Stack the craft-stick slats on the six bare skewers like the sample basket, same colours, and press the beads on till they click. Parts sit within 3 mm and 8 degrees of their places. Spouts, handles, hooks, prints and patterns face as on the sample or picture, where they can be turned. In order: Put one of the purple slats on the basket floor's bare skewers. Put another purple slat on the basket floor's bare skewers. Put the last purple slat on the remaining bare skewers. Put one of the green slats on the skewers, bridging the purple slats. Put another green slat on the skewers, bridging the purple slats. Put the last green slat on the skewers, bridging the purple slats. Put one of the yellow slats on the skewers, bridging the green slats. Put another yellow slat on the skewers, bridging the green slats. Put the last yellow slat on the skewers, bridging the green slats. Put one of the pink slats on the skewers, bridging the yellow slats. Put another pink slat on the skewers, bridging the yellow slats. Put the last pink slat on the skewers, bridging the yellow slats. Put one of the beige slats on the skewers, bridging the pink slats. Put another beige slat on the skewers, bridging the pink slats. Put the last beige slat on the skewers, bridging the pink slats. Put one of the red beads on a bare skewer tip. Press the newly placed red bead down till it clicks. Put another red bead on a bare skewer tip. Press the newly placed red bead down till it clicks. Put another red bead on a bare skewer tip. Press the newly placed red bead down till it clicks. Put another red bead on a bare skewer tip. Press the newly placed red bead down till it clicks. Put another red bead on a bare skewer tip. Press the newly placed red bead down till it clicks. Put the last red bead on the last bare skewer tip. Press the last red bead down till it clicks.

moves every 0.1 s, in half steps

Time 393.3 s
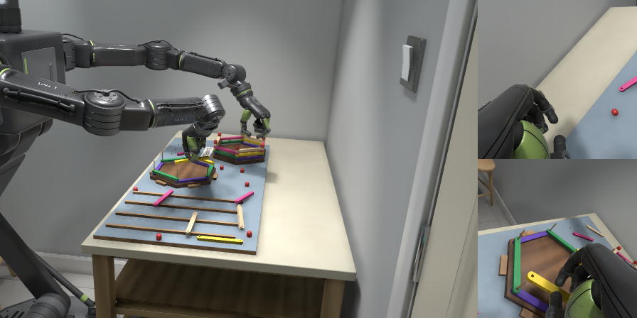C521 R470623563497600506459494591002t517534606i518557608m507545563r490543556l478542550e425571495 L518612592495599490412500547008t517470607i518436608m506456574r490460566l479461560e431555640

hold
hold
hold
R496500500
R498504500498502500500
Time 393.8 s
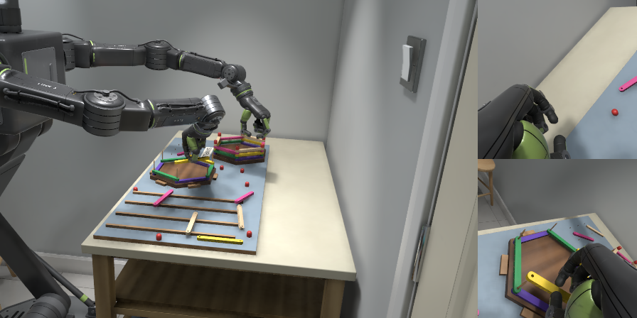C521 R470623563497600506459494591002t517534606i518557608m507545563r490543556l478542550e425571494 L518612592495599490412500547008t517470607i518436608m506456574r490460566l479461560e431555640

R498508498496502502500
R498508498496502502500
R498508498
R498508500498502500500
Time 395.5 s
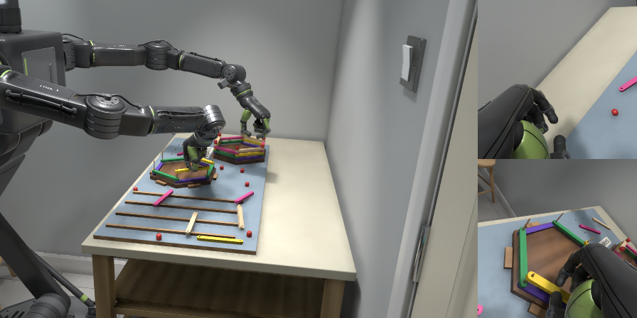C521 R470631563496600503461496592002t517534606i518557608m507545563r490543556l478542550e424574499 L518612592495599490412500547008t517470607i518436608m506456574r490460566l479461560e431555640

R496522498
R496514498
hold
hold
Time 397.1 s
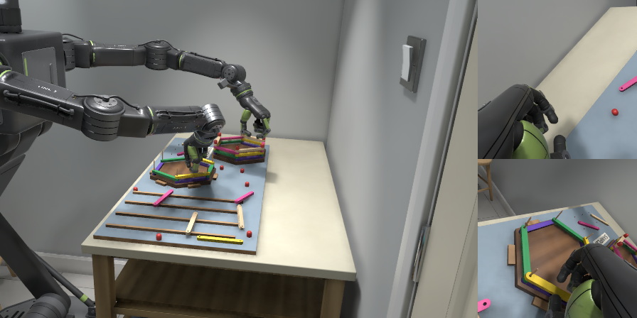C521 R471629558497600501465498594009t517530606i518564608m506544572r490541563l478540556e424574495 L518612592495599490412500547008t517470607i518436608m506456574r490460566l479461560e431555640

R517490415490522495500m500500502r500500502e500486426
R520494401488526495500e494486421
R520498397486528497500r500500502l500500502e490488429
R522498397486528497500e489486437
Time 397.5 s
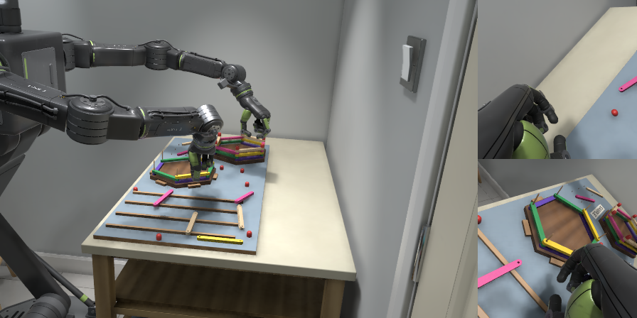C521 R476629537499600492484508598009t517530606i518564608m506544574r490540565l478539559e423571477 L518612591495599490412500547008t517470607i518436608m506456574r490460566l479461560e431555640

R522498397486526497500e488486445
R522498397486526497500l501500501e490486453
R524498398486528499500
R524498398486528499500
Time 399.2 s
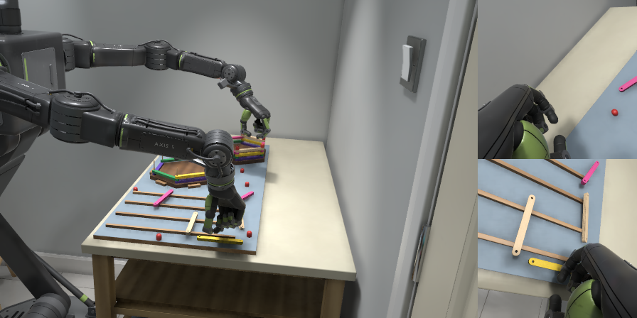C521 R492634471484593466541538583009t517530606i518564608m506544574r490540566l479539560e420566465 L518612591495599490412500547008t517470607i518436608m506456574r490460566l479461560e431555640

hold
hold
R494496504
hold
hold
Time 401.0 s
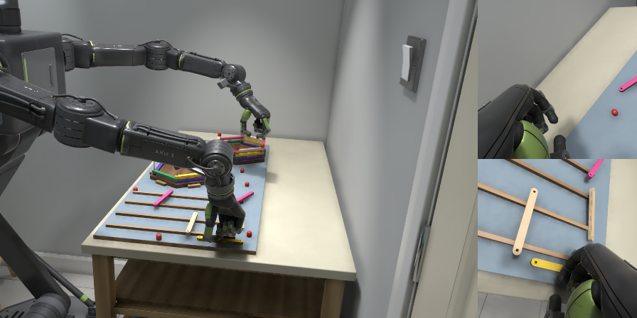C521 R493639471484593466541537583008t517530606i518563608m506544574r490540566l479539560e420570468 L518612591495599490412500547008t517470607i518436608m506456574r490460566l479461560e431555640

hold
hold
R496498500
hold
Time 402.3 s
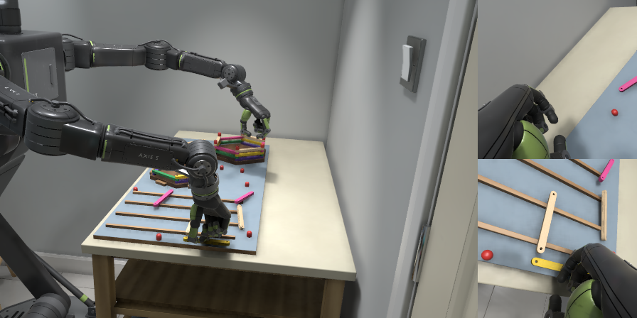C521 R484639469485593466541537583009t517530606i518563608m506544574r490540566l479539560e412569451 L518612591495599490412500547008t517470607i518436608m506456574r490460566l479461560e431555640

R482494495
R494488500
R498484504502496498500
R498486506506494496500
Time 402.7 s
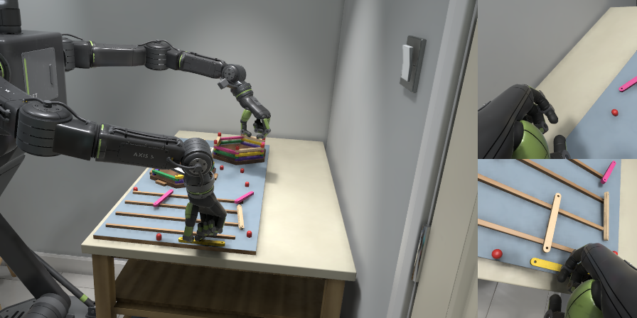C521 R482638468485593466540537584009t517530606i518564608m506544574r490540566l479539560e410568449 L518612591494599490412500547008t517470607i518436608m506456574r490460566l479461560e431555640

R497484508514488495500
R499484512519482493500
R501486514521480492500
R501490518523478492500
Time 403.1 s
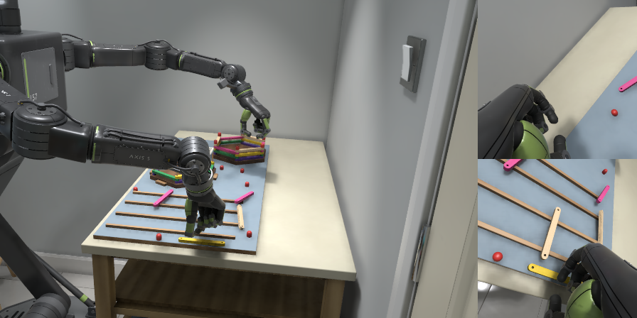C521 R482635471493597477531524592009t517530606i518564608m506544574r490540566l479539560e409569447 L518612591495599490412500547008t517470607i518436608m506456574r490460566l479461560e431555640

R501496518525478494500
R503504516525478494500
R503508514522480496500
R499512514518484497500
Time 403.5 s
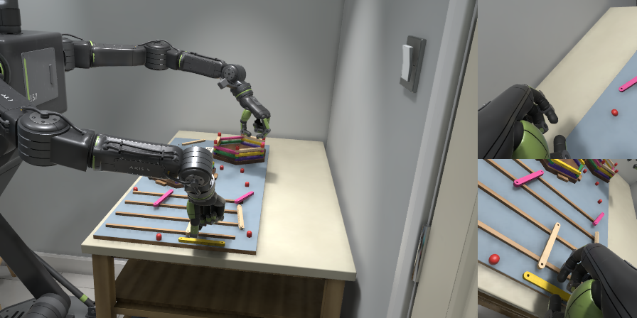C521 R484636475499600493516507598009t517530606i518564608m506544574r490540566l479539560e410573451 L518612591495599490412500547008t517470607i518436608m506456574r490460566l479461560e431555640

R499508510512488497500
R498506506508492499500
hold
hold
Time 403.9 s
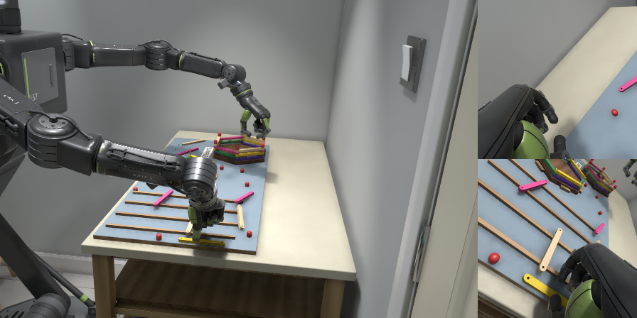C521 R484638477500600500510500600009t517530606i518564608m506544574r490540566l479539560e412575454 L518612591495599490412500547008t517470607i518436608m506456574r490460566l479461560e431555640

hold
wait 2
R498496500
R498496498
hold
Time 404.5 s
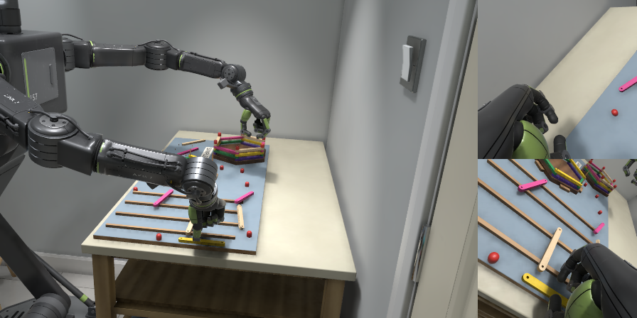C521 R484638476500600500510500599009t517530606i518564608m506544574r490540566l479539560e412575455 L518612591495599490412500547008t517470607i518436608m506456574r490460566l479461560e431555640

hold
hold
R498506504
R498514504
R496518504
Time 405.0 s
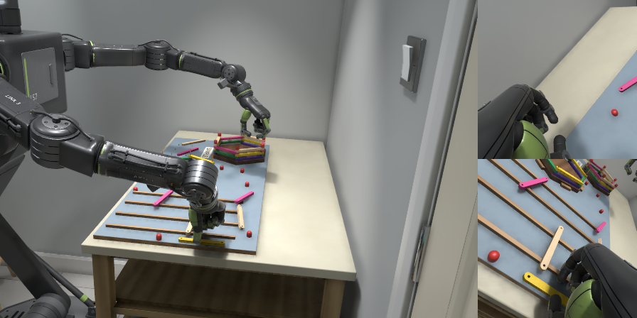C521 R484640477500600500510500599009t517530606i518564608m506544574r490540566l479539560e413576456 L518612591495599490412500547008t517470607i518436608m506456574r490460566l479461560e431555640

R496514502
R496510502
R496508500
hold
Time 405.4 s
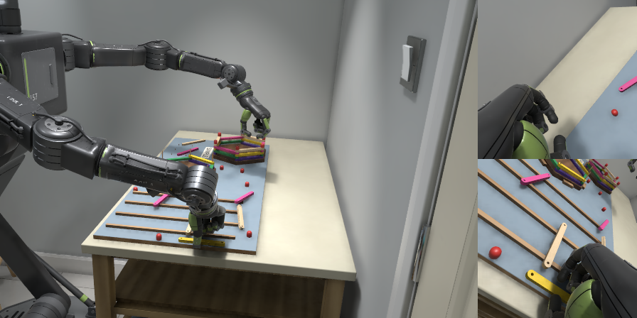C521 R484642477500600500510500599009t517530606i518564607m506544574r490540566l479539560e413577457 L518612591495599490412500547008t517470607i518436608m506456574r490460566l479461560e431555640

hold
Rt500505500i500495500
hold
hold
Ri501495500
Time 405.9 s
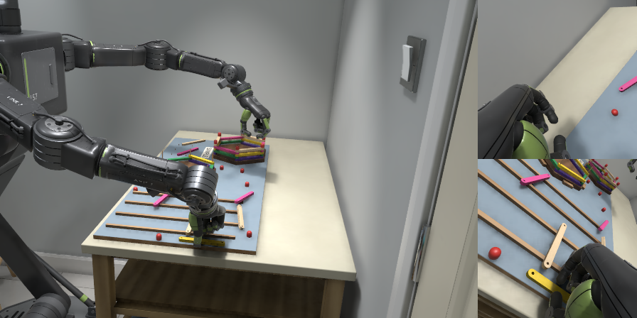C521 R484642477500600500510500599003t517534606i518561608m506544574r490540566l479539560e413577457 L518612591495599490412500547008t517470607i518436608m506456574r490460566l479461560e431555640

Ri501495500
Rt501501500i501495500
Rt500502500i500494499
Rt500503500i500494499
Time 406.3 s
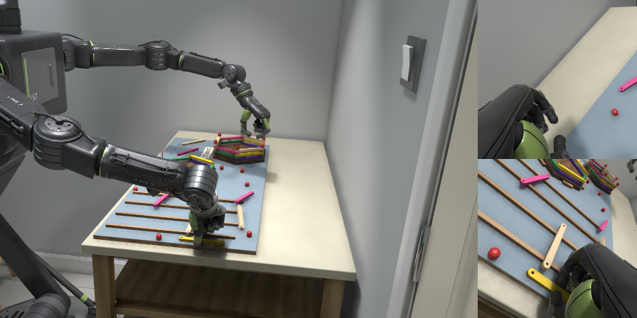C521 R484642477501600500510500599001t518535607i518558609m506544574r490540566l479539560e413577458 L518612591495599490412500547008t517470607i518436608m506456574r490460566l479461560e431555640

Rt500499499i500498498
Rt501502497i501496497m500500499r500500499l500500498
Rt501504497i501495497m500500497r500500497
Ri501496498l501500497
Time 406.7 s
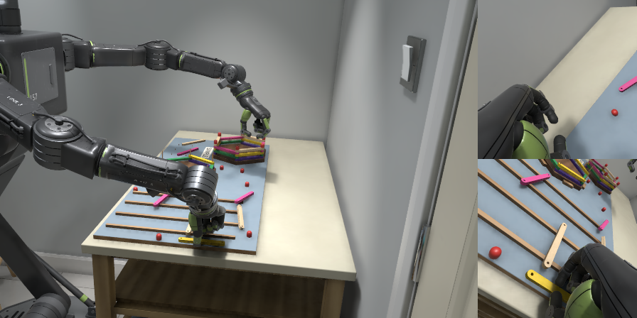C521 R484642477500600500510500599001t518534606i518557608m506544573r490540565l479540559e413577457 L518612591495599490412500547008t517470607i518436608m506456574r490460566l479461560e431555640

Rm500500497r500500497
Ri501495498m500500497r500500497l501500498
Rt500505498m500500497l500500498
Rm500500497r500500497l500500498
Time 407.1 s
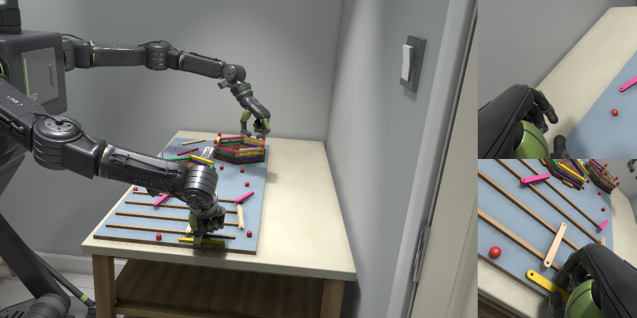C521 R484642477500600500510500599001t518534606i519557608m506544569r490540562l479540556e413577457 L518612591495599490412500547008t517470607i518436608m506456574r490460566l479461560e431555640

hold
Rm500500497r500500497l500500498
R496496500
R496490500m500500497r500501498l500501498
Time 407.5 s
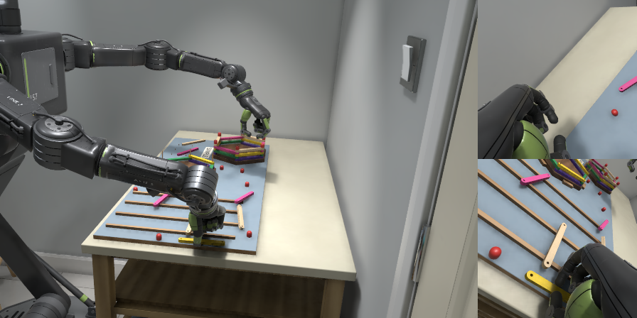C521 R484642477500600500510500599001t517534606i519557608m506544565r491540558l479540553e413577457 L518612591495599490412500547008t517470607i518436608m506456574r490460566l479461560e431555640

R496480500
R496470504500502498500e495484484
R493466513500506498500m500501498r499501499l500501499
R486464525500510500500
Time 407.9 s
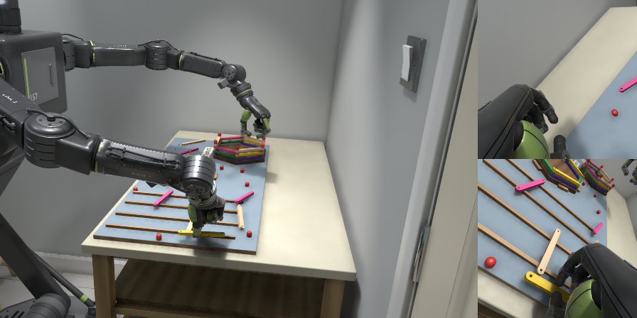C521 R484637479501600500513500599001t517534606i519557608m506544563r490541557l479541552e411575453 L518612591495599490412500547008t517470607i518436608m506456574r490460566l479461560e431555640

R478466548500520500500
R470466570500530500500r500501499l500501499
R463468583500534500500e473482460
R463466589500536500500
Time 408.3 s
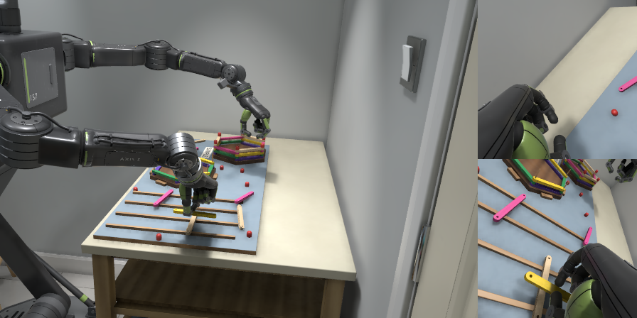C521 R478630493501600499534501594002t517534606i519557608m506545562r490542556l478542551e404572443 L518612591495599490412500547008t517470607i518436608m506456574r490460566l479461560e431555640

R462468593502538500500
R462470593502538500500
R463474591502538500500
R461476591502538500500
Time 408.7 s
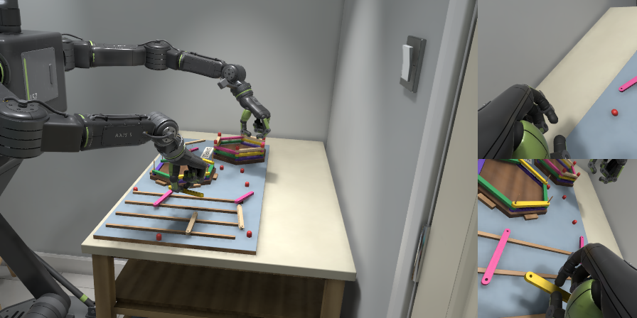C521 R471625511501600499556500583002t517534606i519557608m506545562r490542556l478542551e403567440 L518612591495599490412500547008t517470607i518436608m506456574r490460566l479461560e431555640

R461478591502538500500
R463480589500538500500
R465484589500538502500
R465486589502540500500e543504560
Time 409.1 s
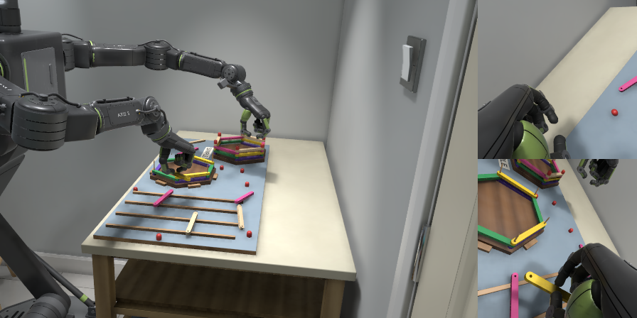C521 R463621533501600499578500562002t517534606i519557608m506545562r490542556l478542551e410565447 L518612591495599490412500547008t517470607i518436608m506456574r490460566l479461560e431555639

R463488589502540500500
R463488589500538500500
R463492589500538500500t501506497i500496498r500501500
R463494589500538500500
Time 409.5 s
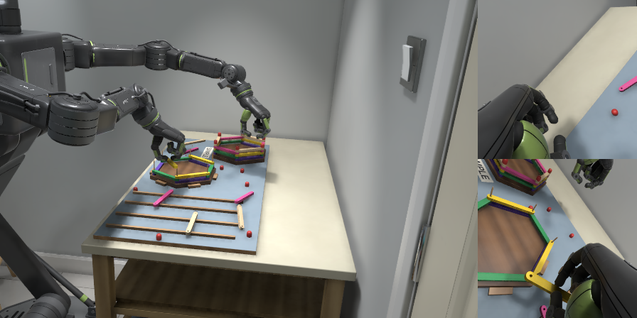C521 R456620550501600499591500541002t517534606i519557608m506545562r490542556l478542551e419568464 L518612591495599490412500547008t517470607i518436608m506456574r490460566l479461560e431555639

R463498589500538500500
R463500589500538500500e527510618
R463502587500538500500
R463502585500538500500
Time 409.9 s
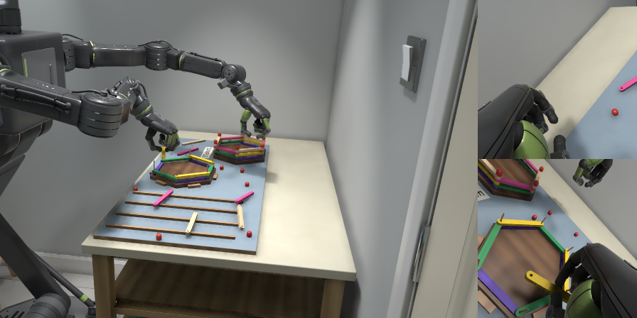C521 R448620571500600499599500511002t517535606i518557608m506545562r490543556l478542551e425571489 L518612592495599490412500547008t517470607i518436608m506456574r490460566l479461560e431555639

R464504579500534500500
R469506568500530498500
R478508548500520498500
R486506529500512500500
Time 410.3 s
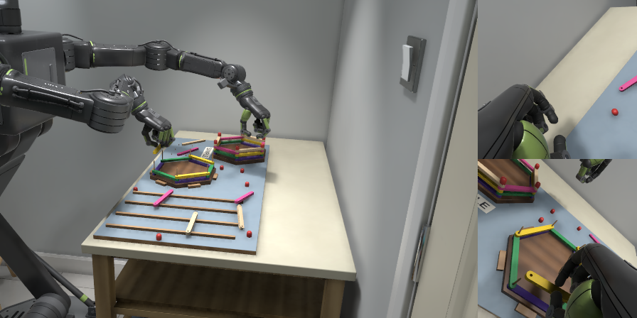C521 R443622585501600499600499492001t517535606i518557608m506545562r490543556l478542551e423574510 L518612592495599490412500547008t517470607i518436608m506456574r490460566l479461560e431555639

R493504511500506500500
hold
hold
hold
hold
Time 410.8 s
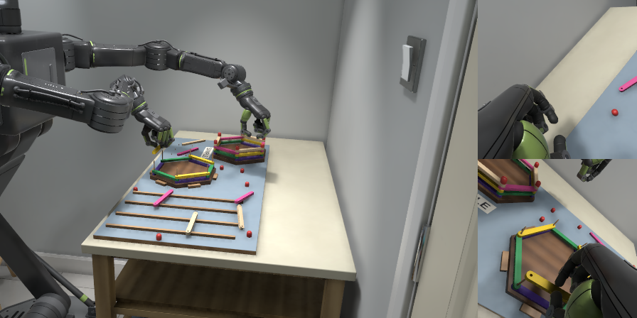C521 R442623586501600499600499490001t517535606i518557608m506545562r490543556l478542551e422575512 L518612591495599490412500547008t517470607i518436608m506456574r490460566l479461560e431555639

R498502498504500500500
R498506498506502498500
R498508496506502496500
R496508498506502496500
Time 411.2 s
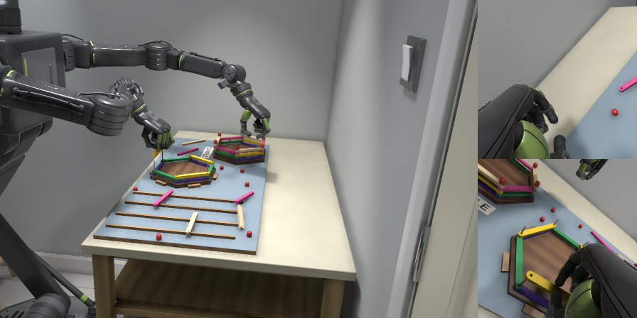C521 R442624586502600503599498489001t517535606i518557608m506545562r490543556l478542551e422577511 L518612591495599490412500547008t517470607i518436608m506456574r490460566l479461560e431555639

R496510498506500498500
R498510498504500498500
R500506496
R498504498502502498500
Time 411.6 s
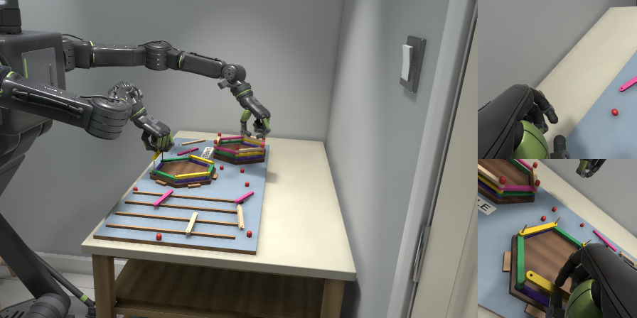C521 R443627586503600505599497489001t517535606i518557608m506545562r490543556l478542551e422578510 L518612591495599490412500547008t517470607i518436608m506456574r490460566l479461560e431555639

R498504498
R496504498500500500500
R498504498e494516500
R498504498e492522501
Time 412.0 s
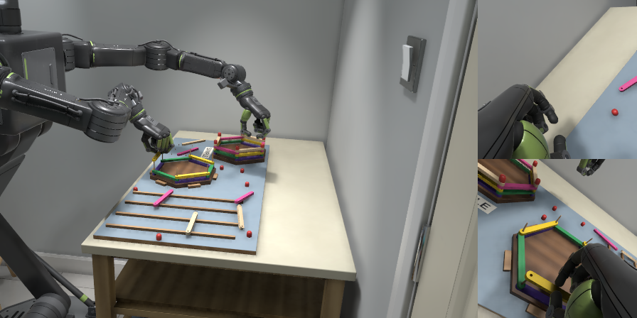C521 R442628586503600505599497488001t517535606i518557608m506545562r490543556l478542551e421580509 L518612592495599490412500547008t517470607i518436608m506456574r490460566l479461560e431555639

R498502498
hold
hold
R498504500
R498514500
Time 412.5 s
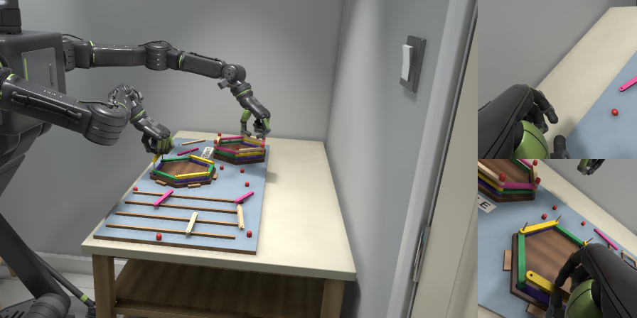C521 R443629586503600505599497488001t517535606i518557608m506545562r490543556l478542551e420582509 L518612592495599490412500547008t517470607i518436608m506456574r490460566l479461560e431555639

R496524500
R496528498e490524501
R498522498e488528501
R498514498e488524501
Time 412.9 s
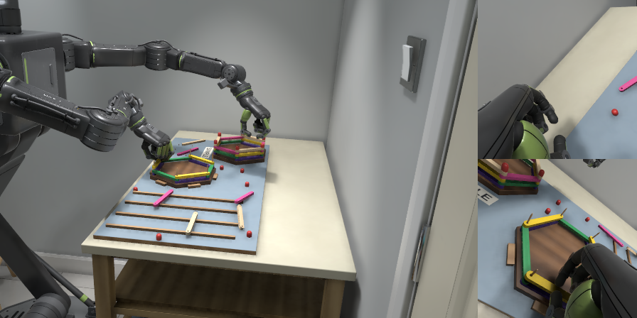C521 R442634586503600505599497488001t517535606i518557608m506545562r490543556l478542551e418586509 L518612592495599490412500547008t517470607i518436608m506456574r490460566l479461560e431555639

Re494512502
R498500498
hold
hold
R498496500t501504498i501497499
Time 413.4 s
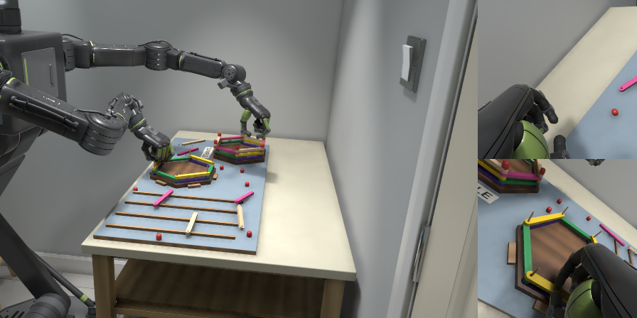C521 R442635586503600505599497488001t517535606i518557608m506545562r490543556l478542551e418588509 L518612592495599490412500547008t517470607i518436608m506456574r490460566l479461560e431555639

Rt500501499i500499499
R498494500t500499500i500501500
R498492500t500496501i499503500
R498488498t500494501i499506500
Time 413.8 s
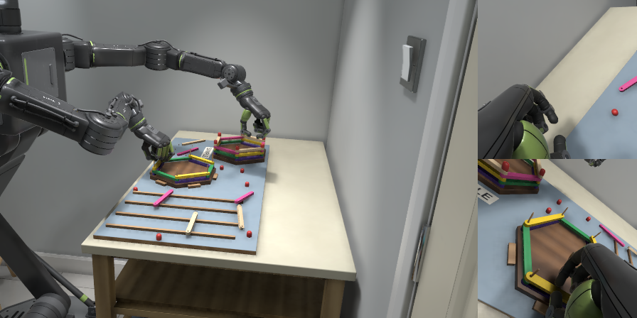C521 R443635586503600505599497488003t517534606i518558608m506545562r490543556l478542551e418588509 L518612591495599490412500547008t517470607i518436608m506456574r490460566l479461560e431555639

R498482496t500497500i499506500m500499504r500499502l500499501
R501466484m500499506r500500504l501498505
R505452468498502500500m500500507r500499505l500498503
R511454441498506502500i500500499m500500506r500499503l501498505
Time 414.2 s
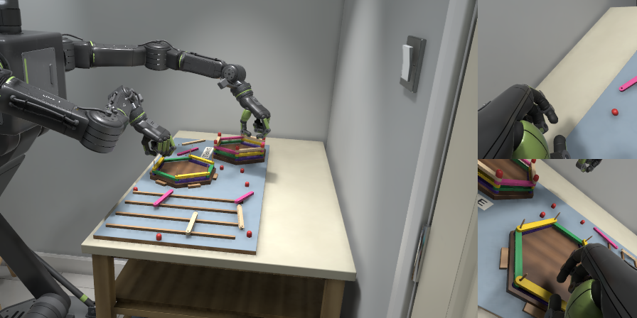C521 R443628583503600505599497488008t517531606i517564609m506544568r490542560l479540554e419585507 L518612592495599490412500547008t517470607i518436608m506456574r490460566l479461560e431555639

R516462419498508502500m500500506r500497504l500500503e519468435
R520474403496510502500m500500502r500498504l500500503e520458421
R520482401496510502500m500500502r500499504l500500502e511470419
R520492401496510502500m500500502e499488416
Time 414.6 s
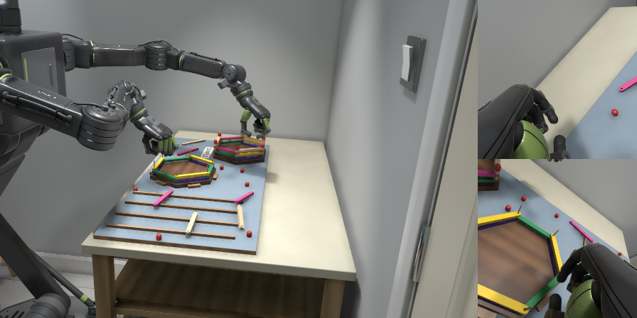C521 R447622564503600503598498481008t517531606i518564608m506544572r490540564l478540558e423579491 L518612591495599490412500547008t517470607i518436608m506456574r490460566l479461560e431555639

R520496401498510502500m500500502r500500502l500500501e491494415
R520506401498510502500l500500501e487494417
R520516403496508502500
R517530411496508502500l501499501
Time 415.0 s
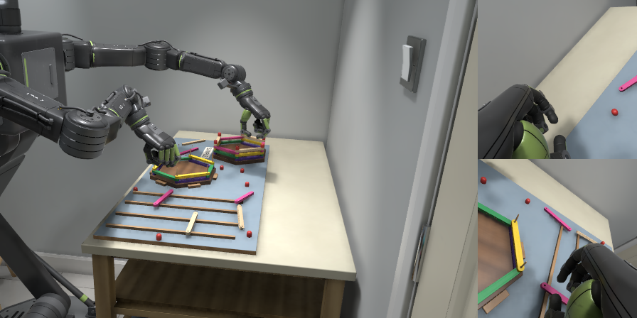C521 R452624543501600501597499475008t517531606i518564608m506544574r490540566l478540559e420578473 L518612591494599490412500547008t517470607i518436608m506456574r490460566l479461560e431555639

R514544423498508502500
R510550445
R505548466498502500500
R501534484
